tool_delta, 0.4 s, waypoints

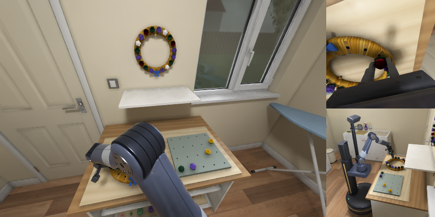R -298 613 387, -6 94 34, -98 0 -18, 35. Base. Head -10 30. Camera 692, 0 50 87, 100 0 0

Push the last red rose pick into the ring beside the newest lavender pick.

R510500524499499500465 B500500500 E500502
